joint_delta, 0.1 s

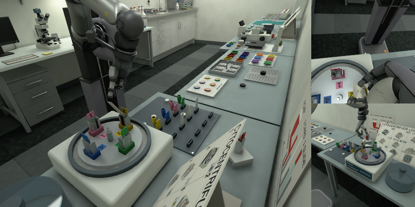R joints 144 23 -3 76 -29 -84 -132, 462 -381 242, 9 -60 -80, -65 57 -50, 15, tips 13 19 105, 13 56 105, 6 37 63, -9 34 55. Torso joints 722. Base. Camera 853 -673 489, -52 67 -52, 81 59 -5

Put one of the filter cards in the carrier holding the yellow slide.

R542634511453603482494497t500503499i500497499m500500500r501500500
